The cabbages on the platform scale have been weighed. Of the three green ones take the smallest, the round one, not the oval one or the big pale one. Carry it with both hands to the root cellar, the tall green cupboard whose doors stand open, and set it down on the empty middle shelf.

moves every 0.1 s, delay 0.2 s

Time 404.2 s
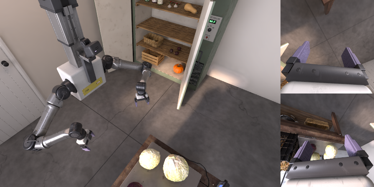C548 R416756365528596498509499600094e328742359 L508761456504597476404497473094e518732547

hold
B500495498
B500483492
B501466485
B502452479
B502445475
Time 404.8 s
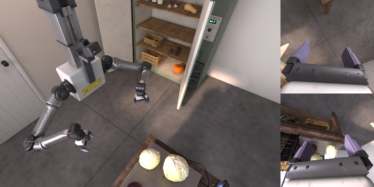C548 R413757362528596498510499599094e325742357 L506761452504597476403498474094e517732544

B503446475
B503454479
B503467485
B502484493
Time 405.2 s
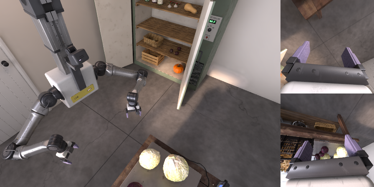C548 R389756341527596496517499598094e304742344 L488762424502597475402497481094e507732517

hold
hold
hold
hold
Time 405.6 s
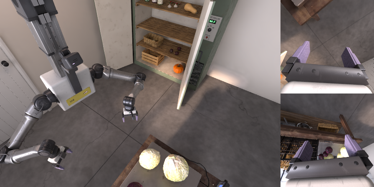C548 R384756336527596496519499598094e295742339 L484761417502597476402497483094e503732506

hold
hold
hold
R509500500501504499500 L504500496499496501500
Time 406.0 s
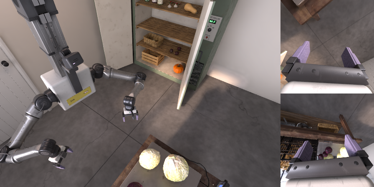C548 R384756336527596496519499598094e295742339 L484761418502597475402497483094e503732507

R520501499502510497500 L509500492497490502500
R533502499503516494500 L516501487495484503500
R542502499505520493500 L521501484493480504500
R553503499507526491500 L525502479491474506500
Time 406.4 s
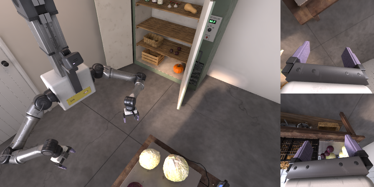C548 R389756336530595495528496596094e299745339 L487762415502596473404495474094e503732506

R563503498509530489500 L529502475489470508500
R568504499511532488500 L532502473488468510500
R568505499512532487500 L533502473488468511500
R567506498512531487500 L531502473488469512500
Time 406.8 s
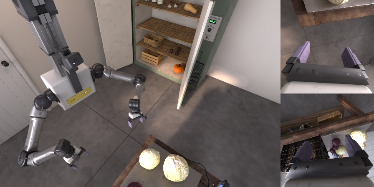C548 R412758336540591492561480577094e320756339 L498762406505592462422480441094e502735504

R567506498513531486500e559521523 L531502473487470513500
R567505498514530486500 L532503473486470514500
R567506499516529486500 L532503474486471515500
R567507498517529486500 L532503474486471516500
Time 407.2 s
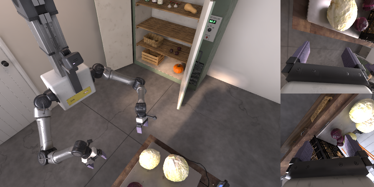C548 R440760335552585488581456538094e346765345 L511763395509586449459457420094e500740499

R566507497517529485500 L531503473486472518500
R566508498518528485500e546498525 L531503473485473519500
R565509498518526485500e539490516 L531504474486474519500
R557507497517523486500e531484507 L527504477487478517500
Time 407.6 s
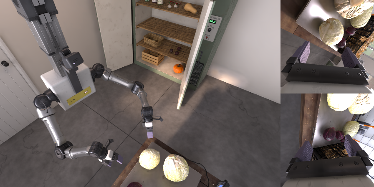C548 R468763334562577485576436491094e368769357 L524765384512577437506436423094e497745491

R547506497515519488500e525483504 L522502480489482514500
R534505497511514490500e520487505 L516502485491486511500
R524504499508509493500e514491504 L512501489494490508500
R513503499504505496500e507495501 L506501495497495504500
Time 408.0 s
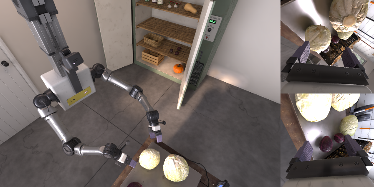C548 R491766334570569481556431455094e383763362 L535766375515569429542431442094e494749482

hold
L500500500
L500500501500500500500
hold
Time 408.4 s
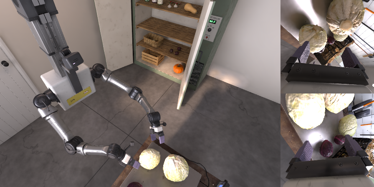C548 R496766333572566480549430448094e387760363 L537766373516566427550431448094e493749478

R500505500e500505500 L500505500e501503501
R500513500e500513500 L500514500e501511501
R499522500e500520500 L500521500e500519500
R499524500e500522500 L500524500e500522500
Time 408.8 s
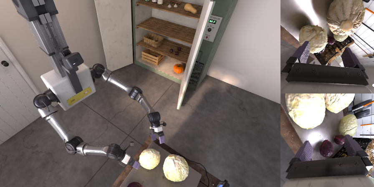C548 R496768333572566480549430448094e387761363 L537768373516566427550431448094e493749479

R500521500e500521500 L500521500e500522500
R500514500e501517499 L500514500e501517500
hold
hold
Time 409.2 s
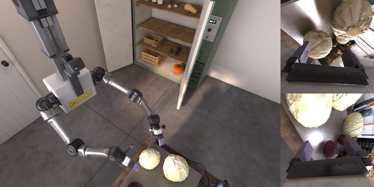C548 R495777333572566480549430448094e386770363 L537777373516566427550431448094e493758479

hold
hold
R500501500
R501502500501500500470 L500503499500500500470
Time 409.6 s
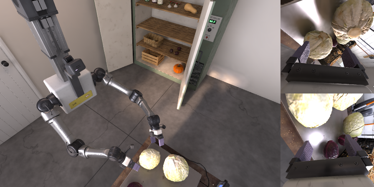C548 R496778333572566480549430448094e387772362 L537777373516566427550431448094e493760479

R504508499 L503508497
R507515498 L505515495
R511524498501499499500 L508522492
R514529498 L509528490
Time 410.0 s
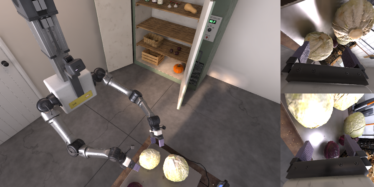C548 R496779333572566481549431448091e387771363 L538779372516566427550431448094e493760478

R516532498501499499500 L508530487500501499500
R516529499 L505529487
R514525501501500499500 L503525488
R512520503 L501520490
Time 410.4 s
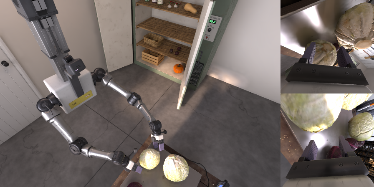C548 R503792332574566483549431447064e391771366 L541791368515566427549430447064e490761471

R510515503 L499514491501500500500
R508509503 L498509493
L498504496
R500501500
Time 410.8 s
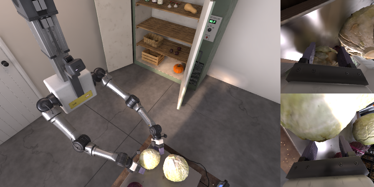C548 R507799333574565483549431447064e396768370 L542798364515567427549431447064e487761464

hold
hold
R499500501 L496502499
R502500502500499500500 L494502497
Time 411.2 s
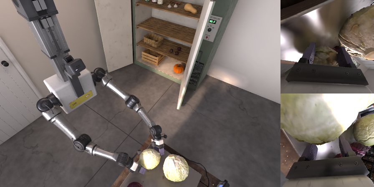C548 R508800333574565483549431447064e397767370 L542799363516567427549431447064e486761462

R503500504 L492503496
R505499505 L490503494
R506500506 L489503493
R507499508 L487502491
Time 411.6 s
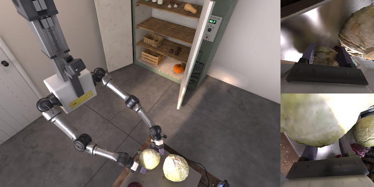C548 R509800334574565483549431447064e398766370 L541799363516567427549430447065e486761462

R508498509 L486502490
R508498509 L485502490
R508498509502501497500 L485502490
hold
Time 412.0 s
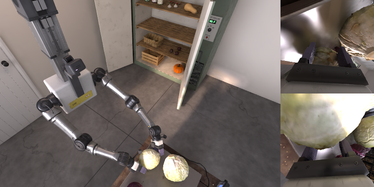C548 R509801334573567483551431448065e399765371 L541799362518567428548430447065e486761462

hold
hold
R508492509 L485498490
R508486509 L485492490
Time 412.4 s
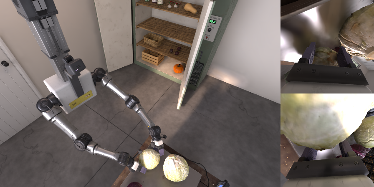C548 R509801335573566483551431448065e399765371 L541799362518567428548430447065e486761462

R509477509 L485482490
R512466508 L488471489
R514461507 L490466488
R514460508 L489466488
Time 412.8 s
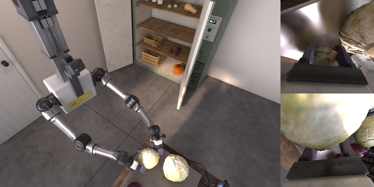C548 R508798335572567483552432449066e398766370 L539796363518568429548431446065e487760463

R511465509 L486470490
R510469510 L485474490
R511474510 L486479490
R512478510 L487483490
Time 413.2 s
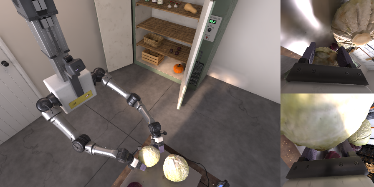C548 R508786335572567483552432449066e398764368 L540784363518568429548431446065e490757465

R512483509 L487488490
hold
hold
hold
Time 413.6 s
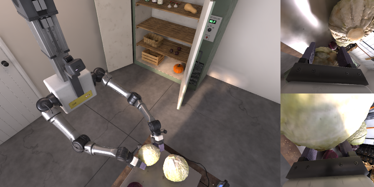C548 R508782336572567483552432449066e398763367 L539780363518568429548431446065e491755467

R512490508
B500501501
B500502503
B499503506
B499505508
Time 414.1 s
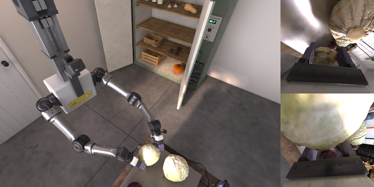C548 R508782336572567483552432449066e398763367 L540780364518568429549431446065e491755467

R512491510 B500506510
B500507512
B499508515
B499509516
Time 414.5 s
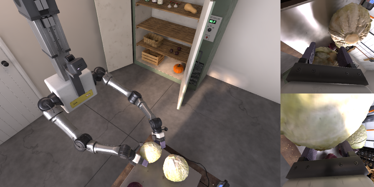C548 R512782341572567485554432450066e401763369 L543780370520568430550431448065e492756471

B499509516
B499509516
L488495487 B500509516
B500509516
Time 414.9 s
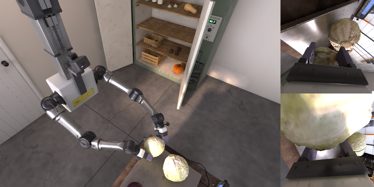C548 R520782351573567488556432453066e407763374 L550780381523568431552431450065e494755479

B499509515
B500508513
B500506511
B500505509
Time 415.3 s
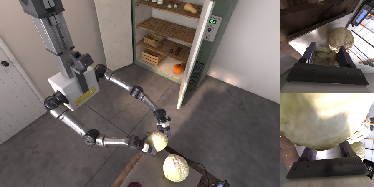C548 R528782361573567492558432456066e414763379 L556780392527568432554431452065e496755488

B500504506
B500502503
hold
B500501502
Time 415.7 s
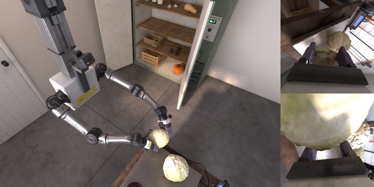C548 R532782366574567493559432457066e418763382 L559780398528568432556431454065e497755493

B500503505
B500505508
B500506510
B500507512
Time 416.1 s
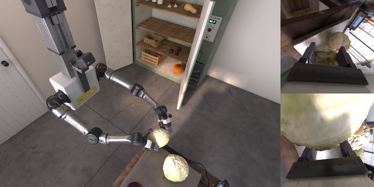C548 R533782368574567494559432458066e419763382 L560780400529568433556431454065e497755495

B501508514
B501509515
B500510516
B500510517
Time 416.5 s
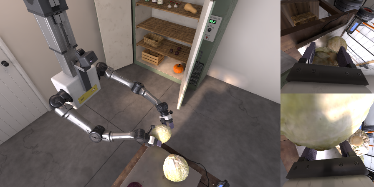C548 R539782376574567497561432460066e424763386 L564780409531568434558431456065e498755501

B501510517
B501510516
B501509515
B501508513
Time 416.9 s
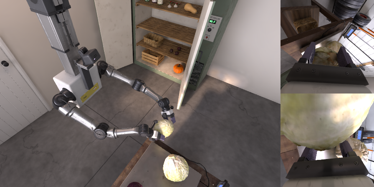C548 R546782388574567500563432463066e431763392 L570780423534568435560431459065e499755511

B501507511
B501506509
B501504507
B500503505
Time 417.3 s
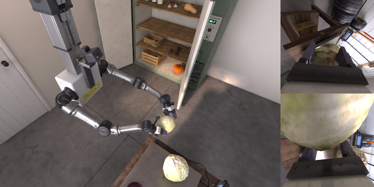C548 R551782397574567503564432465066e436763397 L574780432537568437561431461065e500755518

hold
B501501502
B501502503
B500504506
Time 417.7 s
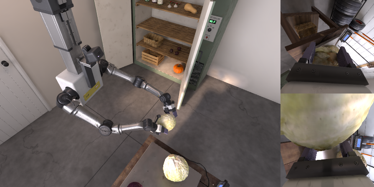C548 R553782400574567504564432466066e438763399 L575780436537568437562431462065e500755521

B501506509
B502507512
B501508514
B501509515
